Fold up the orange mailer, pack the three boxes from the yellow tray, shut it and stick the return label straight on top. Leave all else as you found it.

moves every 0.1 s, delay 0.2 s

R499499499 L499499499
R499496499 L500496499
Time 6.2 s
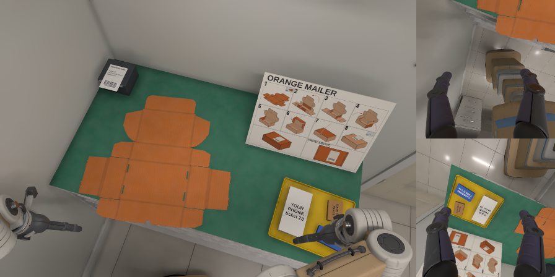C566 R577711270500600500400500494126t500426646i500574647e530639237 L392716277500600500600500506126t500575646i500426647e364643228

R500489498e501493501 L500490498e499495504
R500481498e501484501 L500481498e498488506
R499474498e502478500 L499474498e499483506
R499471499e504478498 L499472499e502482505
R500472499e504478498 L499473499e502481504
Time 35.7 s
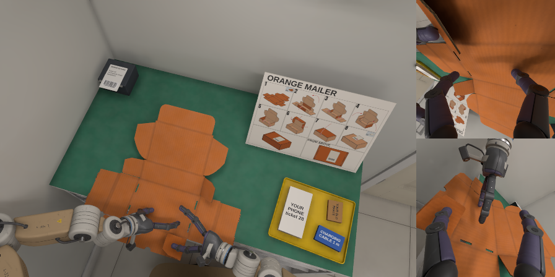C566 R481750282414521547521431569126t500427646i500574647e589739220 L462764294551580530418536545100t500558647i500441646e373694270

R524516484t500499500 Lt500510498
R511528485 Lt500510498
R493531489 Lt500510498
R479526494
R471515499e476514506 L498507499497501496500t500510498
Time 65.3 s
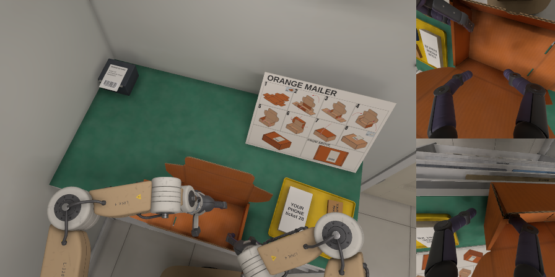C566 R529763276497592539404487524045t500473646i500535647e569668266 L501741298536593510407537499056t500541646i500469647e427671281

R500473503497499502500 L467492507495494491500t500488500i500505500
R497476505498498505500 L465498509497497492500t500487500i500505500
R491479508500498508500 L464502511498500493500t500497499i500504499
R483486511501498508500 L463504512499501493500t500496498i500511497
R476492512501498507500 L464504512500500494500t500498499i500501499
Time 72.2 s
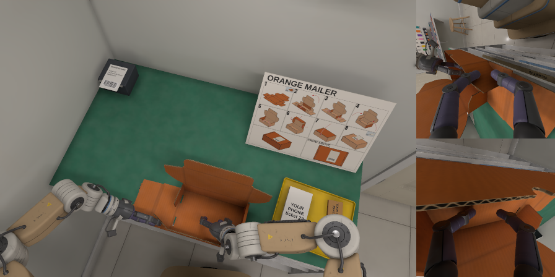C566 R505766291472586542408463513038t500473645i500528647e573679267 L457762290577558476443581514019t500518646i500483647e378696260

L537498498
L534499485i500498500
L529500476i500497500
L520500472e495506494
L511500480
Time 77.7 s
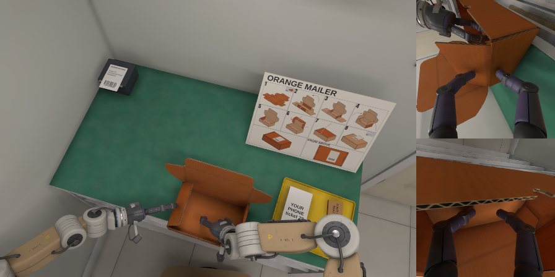C566 R505766291472586543408463513038t500473645i500528647e573679267 L471752300588538528457589514039t500528646i500472646e369704246

L507501500507499520500i500499501
L507502499507499519500
L507503499507498519500i500500501
L507503498507498519500
L506502499506498519500i500502500
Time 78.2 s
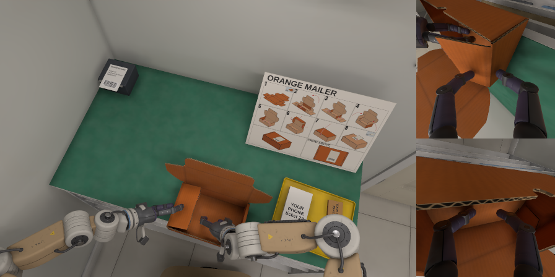C566 R505766291472586543408463513038t500474646i500528647e573679267 L473753301573559535433571522040t500528646i500471647e372702251

Rt500484503 L506503499506499520500
L505503499506499520500i500502500e533488533
L505504499506499520500i500502500e539486534
L504505500505499520500i500502500e545484534
L504505500505500521500e552481533
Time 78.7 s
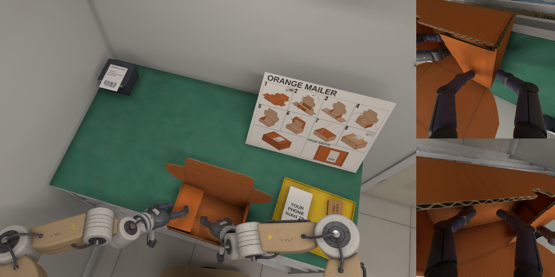C566 R505766291472586543408463513038t500474646i500528647e573679267 L475755301548575546412539527039t500528646i500472647e387697267

L503508500505500520500e554478529
L501513501504499519500i500502499e554479523
Rt500484502 L498518501501499516500e543484515
L496520502498500513500e528489509
L494519502497500509500e517493504
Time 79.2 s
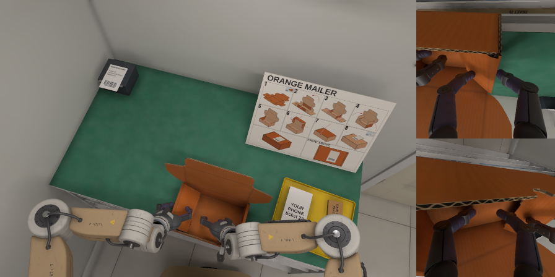C566 R505766291472586543408463513038t500474645i500528647e573679267 L476760301523582552405508530038t500528646i500473646e411688279

L494515501497500506500i500502500e510495502
L496509500497500503500e505497500
Le501498500
Li500503500
Rt500484504
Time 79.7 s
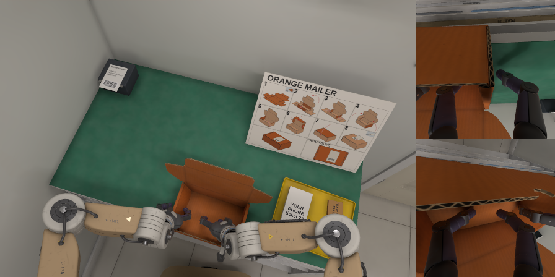C566 R505767291471586543408463513038t500473645i500528647e573679267 L474767302515586548405501530040t500528646i500472646e415685280

Li500504500
R500508496 L500500500t500495500i500501500
R500509497 L500500500499500500500
L499501500498501499500i500501500
R500510497 L499501501498501498500t500496500i500501500
Rt500483504 L499501501498502497500t500496500i500501500
Rt500482504 L500501501498502497500t500496500i500501500
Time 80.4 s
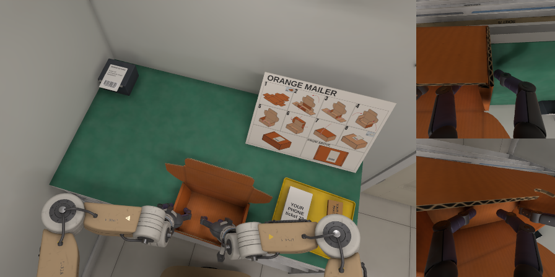C566 R505767291471586543408463513038t500474645i500528647e573679267 L474767302516587546405501530036t500523646i500471647e414685280

L499501501498501498500t500496500
Lt500496500i500501500
L498500500t500496500i500501500
Rt500481504 L497500500t500496500i500501500
L496500501t500496500i500501500
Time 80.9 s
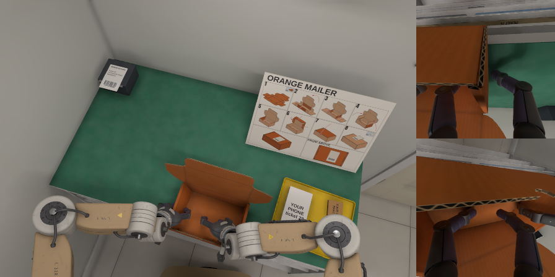C566 R505767291472586543408463513037t500475645i500528647e573679267 L474768303520588543405506532031t500517646i500469647e410686279

Rt500480504 L496500501t500496500i500501499
L495500501t500496500i500501499
L493500501500500500500t500496500i500501499
Rt500480503 L491499502t500496500i500501500
Rt500479503 L489498503t500496500i500501500
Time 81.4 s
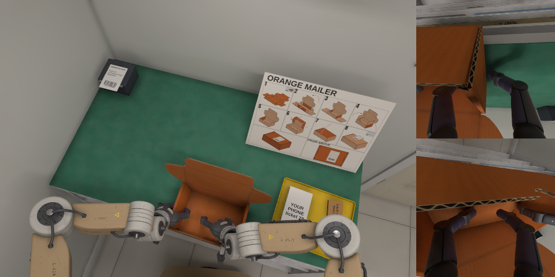C566 R505767291472586543408463513037t500475645i500528647e573679267 L472768303520588543406506532031t500511646i500463647e408686279

L490497503t500501500i500502500
L491495502t500494496i500518498
L494496501t500483490i500539492
L496500501t500474482i500557481
Rt500479504 L497503501t500479485i500559478
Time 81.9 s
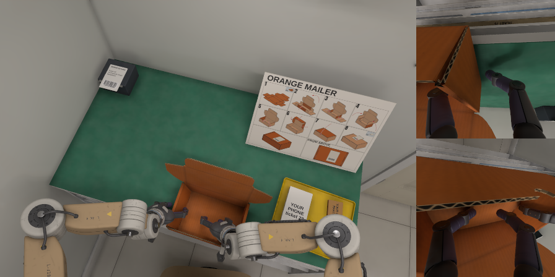C566 R505767291472586543408463513038t500474645i500528647e573679267 L468767304521588543406507532039t500507645i500451647e403686277

L499503500t500488491i500554479
L502502498t500486492i500547481
Rt500477504 L505500497t500484490i500537484
L505500497t500478488i500539483
Lt500477486
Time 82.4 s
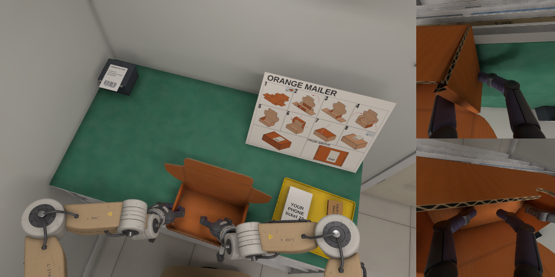C566 R505767291471586543408463513037t500475645i500528647e573679267 L469768304521588543406507532001t500493638i500475644e404686278

Lt500478487i500539482
L505501498
Lt500479485i500541480
Lt500483488i500535485
Rt500477504 L506503498t500488492i500526491
Lt500491495i500519495
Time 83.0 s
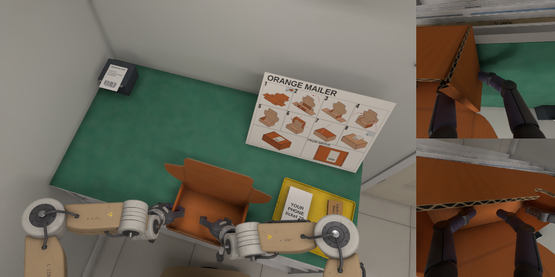C566 R505767291472586543408463513038t500474645i500528647e573679267 L469767304520588543405506532002t500492641i500473646e405686278

L505504498t500493497i500514496
Rt500477503 Lt500494498i500512497
L505505498t500497500i500514496
Lt500498500i500513496
Li500511497
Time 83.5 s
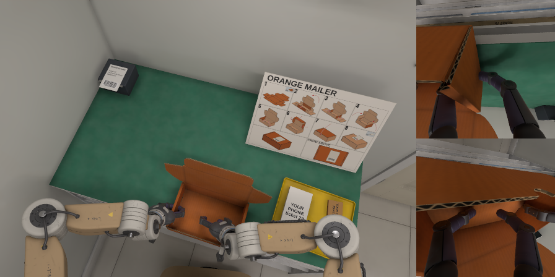C566 R505767291471586543408463513038t500474645i500528647e573679267 L469768304521588543405506532003t500493641i500473646e405686278

Li500507499
Li500506499
hold
Li500506499
R501509496 L504501499t500498499i500503500
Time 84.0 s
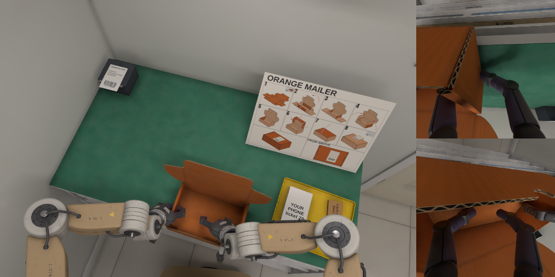C566 R505767291471586543408463513038t500474645i500528647e573679267 L470768304521588543405506532004t500496643i500475645e405687278

R501508496 L505500498t500500501i500501500
L506499498t500502500i500498500
R502507496 L508497497t500503500i500495500
L508492496t500516500i500488501
Rt500478503 L507484495t500540499i500477501
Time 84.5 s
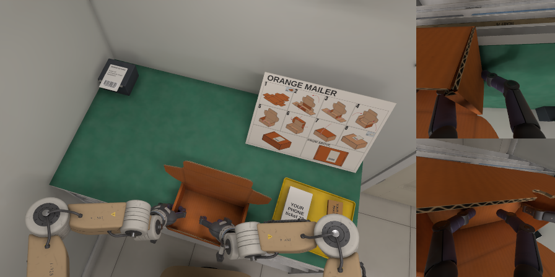C566 R505766291471586543408463513039t500473645i500528647e573679267 L470768304520588543405506532009t500500645i500474645e406687278

L504475495499500499500t500553497i500468501
Rt500479503 L501468496497500497500t500541499i500472500
L498467499494500493500t500518500i500486499
L498468503489501488500t500502502i500499499
L497469507486503485500i500506500
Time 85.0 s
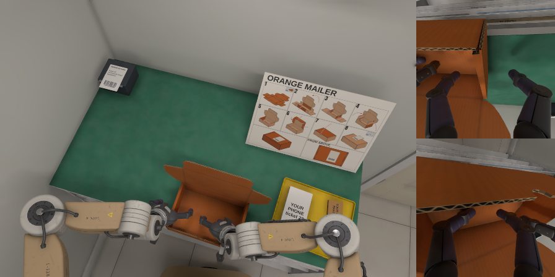C566 R505766291471586543408462513039t500473645i500528647e573679267 L472758302523588541406510532098t500554644i500440647e406681279

L496469510486505483500i500508500
L495468512489508482500
Rt500480503 L492467515493512481500e470498481
L489466516497514481500i500501500
L488465517498515481500
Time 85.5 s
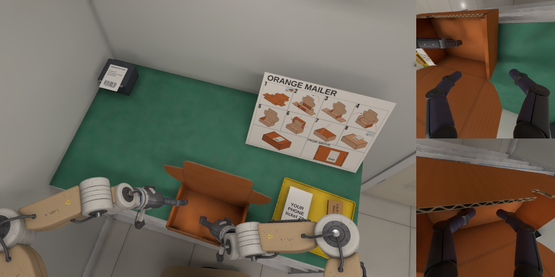C566 R505766291471586543408462513039t500473645i500528647e573679267 L470741307553583516418545536090t500553646i500447647e386677269

L490468518499516483500
L493471521499515485500
Rt500481503 L500479524500512491500
L508488530501510497500
L517495527502507501500
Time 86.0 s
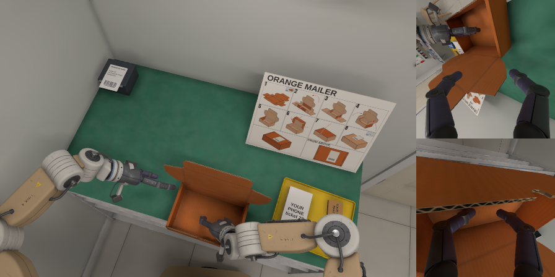C566 R505766291471586543408462513039t500473645i500528647e573679267 L465726316574567499443564551090t500553646i500447647e383676267

L525498518501504503500
L527499505498500504500
L525497496494495505500
L518496492489491506500
Rt500481503 L512496491485488507500
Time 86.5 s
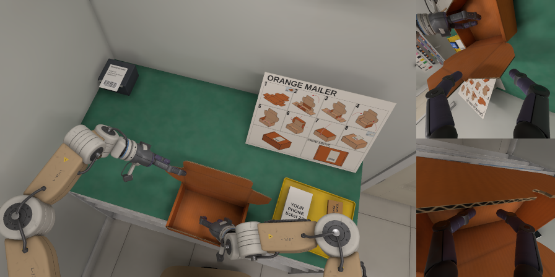C566 R505766291471586543408462513038t500473645i500528647e573679267 L475724325573568492446563555090t500553646i500447647e402670277

L506497491482487506500
L502499490481487505500
Rt500482503 L501501489480487501500
L502502489481487496500
L503504488484487492500
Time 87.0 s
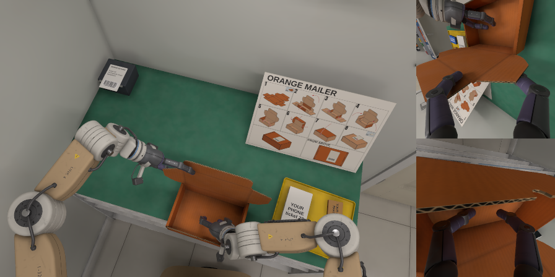C566 R505766291471586543408462513038t500473645i500528647e573679267 L479723321568572486431570518089t500554646i500447647e408669279

L504506488485486488500
L505507489488486485500
L507507490491486482500
L508506492495487481500e469544477
L509506494498488479500e475545475
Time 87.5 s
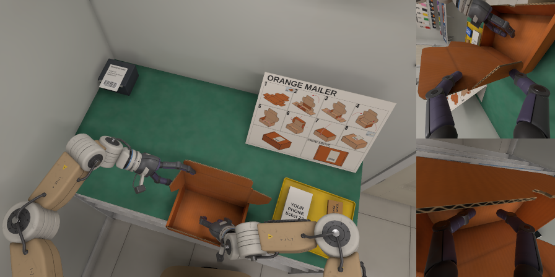C566 R505766291471586543408463513039t500473645i500528647e573679267 L481725316583555488444582488090t500553646i500447647e398682276

L510506496501489478500t500501500e482546474
Rt500483503 L511506498504491477500e489544475
L510504501508494478500e498538481
L509504503512498479500e508532489
L509504506515502481500e517523497
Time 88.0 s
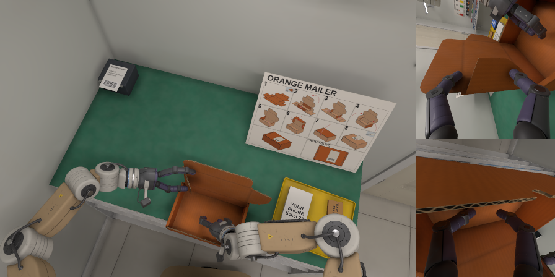C566 R505766291471586543408463513038t500473645i500528647e573679267 L486728315598519504482597482091t500554646i500447647e387707263

L508503507516504484500
L505501504511503491500t500499500
L501498499503500499500
L498496494496497507500
L494495490491496513500
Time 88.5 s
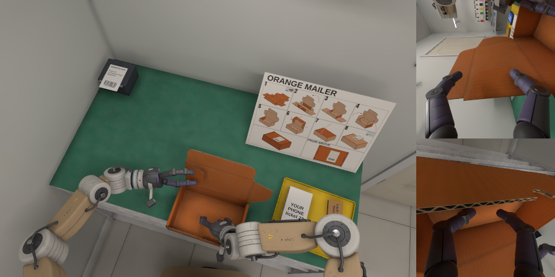C566 R505766291471586543408463513038t500473645i500528647e573679267 L488729318600498501502600500091t500554646i500447647e393713263

L488494488492497518500
L484493488498500520500t500499501
L478493487503501519500
L471492485505501514500
L466492481505498509500
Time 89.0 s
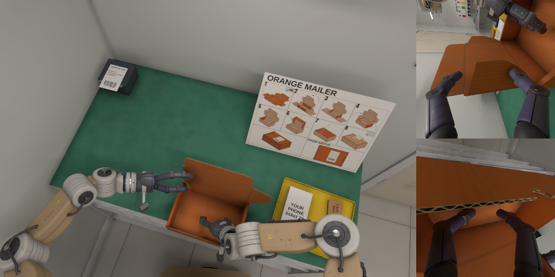C566 R505766291471586543408463513038t500474645i500528647e573679267 L481727312596528505473596492089t500553647i500447647e382703260

L466492477503495504500t500501499
L473493476501494501500
L480494479501495500500
R502507497 L488496486500497499500
L495498493500499499500
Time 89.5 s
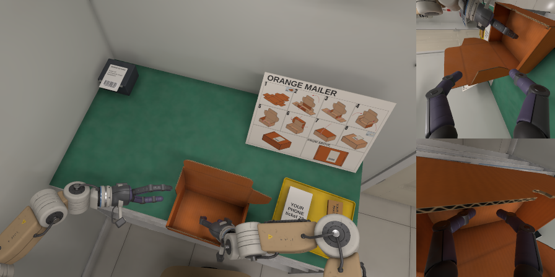C566 R505766291471586543408463513038t500473645i500528647e573679267 L465724302592535514465594494090t500554646i500447647e367697246

L500498498
hold
Rt500483504
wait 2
Rt500483503 L501500500
hold
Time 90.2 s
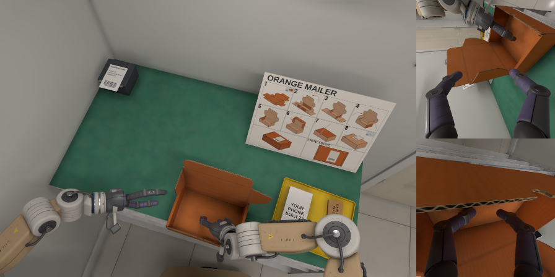C566 R505766291471586543408463513038t500474646i500528647e573679267 L463724301593534515466594494090t500554646i500447647e365696244

hold
hold
R501503498499501501500t500470501i500511500 Lt500488500i500512500
R500499500499502501500t500454497i500523500 Lt500487500
R501494505500504501500t500449494i500523500 Li500512500
R504491511500505500500t500452492e496491500 Lt500495500i500512500
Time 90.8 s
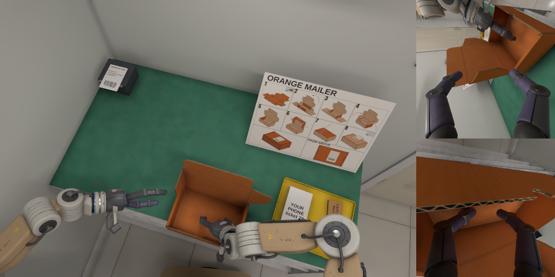C566 R504766291471586542408462514046t500470646i500533647e572679267 L463724301593534515466594493079t500548646i500452647e365697244

R506494518500507500500t500464491 Li500512500
R505495524502509500500t500481494 Lt500497500i500512500
R504494526502509500500t500498500 Lt500489500i500512500
R505494527502508500500t500522507 Lt500488500i500511500
R507495526502506500500t500528508 Lt500488500i500505500
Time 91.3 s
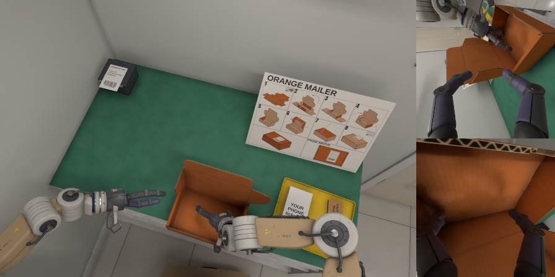C566 R506762301477585547410463524119t500417638i500553647e569676267 L464724301593534515466594493052t500539646i500470647e365696244

R508496523501504500500t500524505 Lt500498500
R508497523 Lt500492498i500515496
R508498521t500498501 Lt500495500i500502500
R508498517501501500500t500499501i500494500e500499500 Lt500496500
R507498513t500513501i500472498e499498500 Lt500498500i500502500
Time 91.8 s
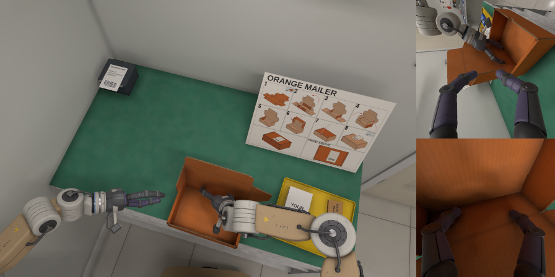C566 R509761313481585549412463531091t500445646i500553647e570676267 L463724301593534515466594493031t500527646i500479646e365696243

R504497508t500531498i500455491 Lt500499501i500497501
R501497501t500528497i500466494
R498492491t500493499i500520502
R495487480t500477500i500537505 Li500498500
R493478474
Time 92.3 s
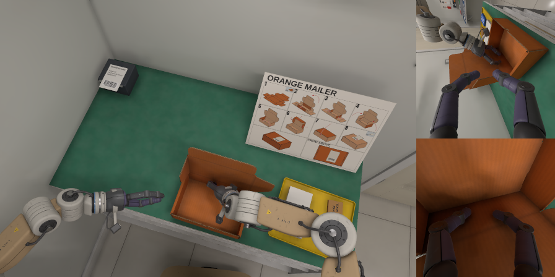C566 R511760319482585550413463531027t500471645i500514641e570675267 L463724301593534515466594493025t500521646i500480647e365696243

R493470473t500491500
R497466474
R505468476499500499500e502475496
R519475477497500497500e510477495
R533485478496501495500e519481494
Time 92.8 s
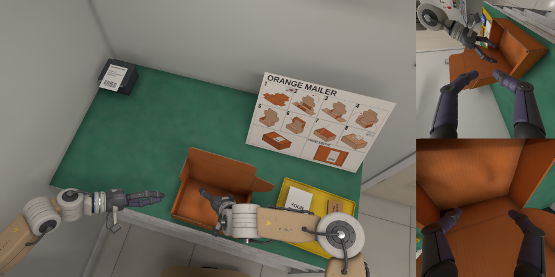C566 R508749308481584550413462531089t500446646i500552647e570668266 L463724301593534515466594494026t500521646i500479647e365696243

R546494479495501494500
R554500480495500493500
R559502483494500492500
R560504484494501492500
R560504485494501492500e538497485
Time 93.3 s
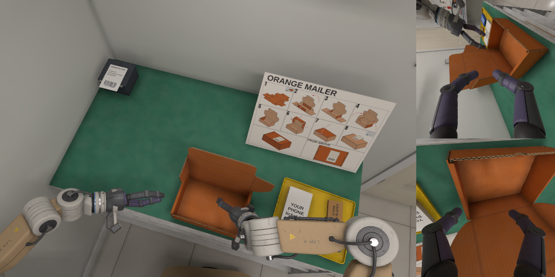C566 R528743296489589545410472533089t500446646i500552647e586659261 L463724301593534515466594494026t500521646i500479647e365696244

R559505488494501492500e535491482
R558508495494501492500e528493483
R554511503494500492500e525501486
R549515513495500492500e518509492
R544517519495501493500e512515497
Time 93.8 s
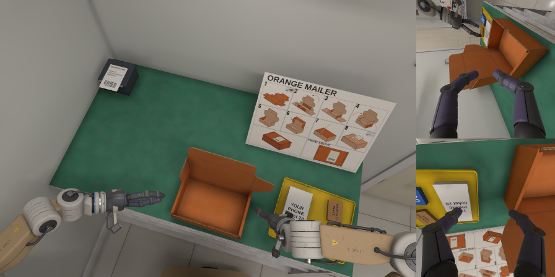C566 R556746291501593536408487536089t500446646i500552647e601657254 L463724301593534515466594494026t500521646i500479647e365696243

R533514517496501494500e505514501
R522509512498500496500
R510503505500500498500
R504500501
hold
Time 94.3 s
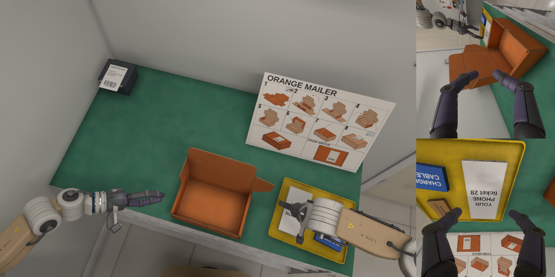C566 R576753298511595529407499537089t500446646i500552647e608662252 L464724301593534515466594493026t500521646i500479647e365696243

hold
R500505499
R501512499
R502520498
R502524498500500500500
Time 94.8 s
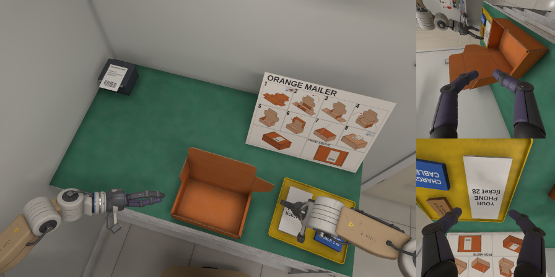C566 R577755298511595529407500537089t500446646i500552647e608663252 L463724301593534515466594493026t500521646i500479647e365696243

R502523498
R501518499
R500512498
R500509499
hold
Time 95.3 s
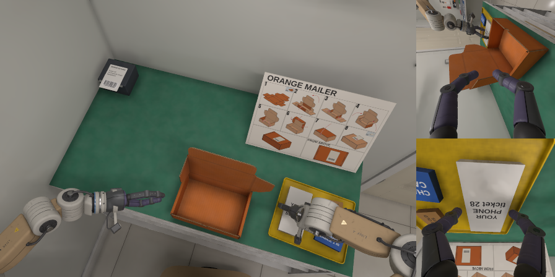C566 R577766298512595528407500537089t500446646i500552647e607670254 L463724301593534515466594493026t500521646i500479647e365696243

hold
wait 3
R501499498
R502499498
hold
hold
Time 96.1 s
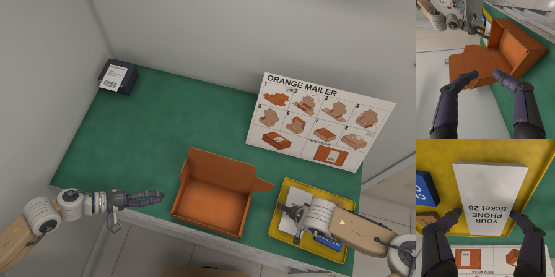C566 R577768298511595529407500537089t500446646i500552647e607672254 L463724301593534515466594493026t500521646i500479647e365696243

hold
Rt500508500i500495500
hold
Rt500506500i500499500
Rt500501500i500501500
Rt500496500i500498500
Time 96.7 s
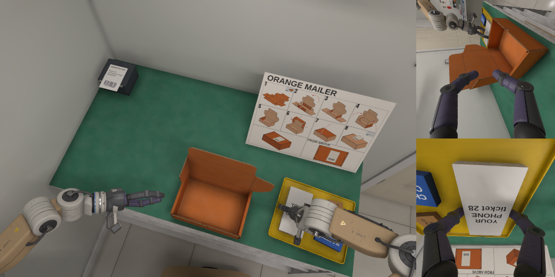C566 R577768298512595529407500537081t500453646i500551646e608672254 L463724301593534515466594493026t500521646i500479647e365696243

Rt500504500i500485500
Rt500514499i500473498
Rt500520498i500467495
Rt500520498i500470496
Rt500523497i500468494
R501498499
R501497499
R500493499
R500486499
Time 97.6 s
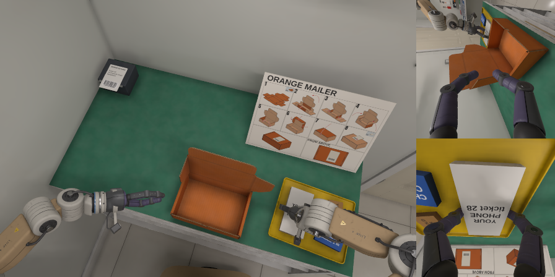C566 R578768298512595529407500537076t500453646i500545647e608672254 L463724301593534515466594493026t500521646i500479647e365696243

R499480496500497500500
R498475492500493500500
R497474487500487500500
R495476481500480500500e514483485
R493479477500475500500
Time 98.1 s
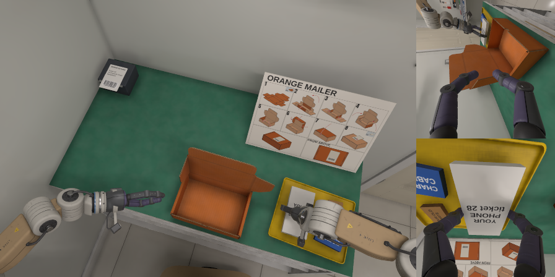C566 R577760296510595530405500530076t500453646i500545647e609668252 L463724301593534515466594493026t500521646i500479647e365696243

R492481475500472500500
R489483477500471500500
R484485481499471500500
R478488487499471500500
R472491492500471500500
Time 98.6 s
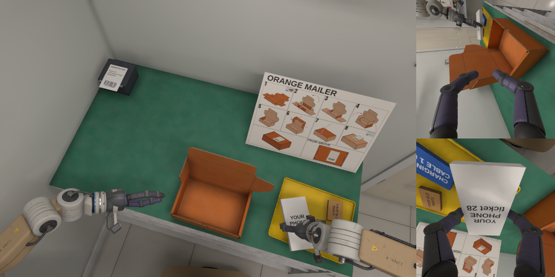C566 R571750284494595531402500479076t500453646i500545647e619661241 L464724301593534515466594494026t500521646i500479647e365696243

R469494494500471500500e491496508
R467495494500471500500e488495511
R467495496499472501500e484496513
R464494500499473501500
R461495505500477501500
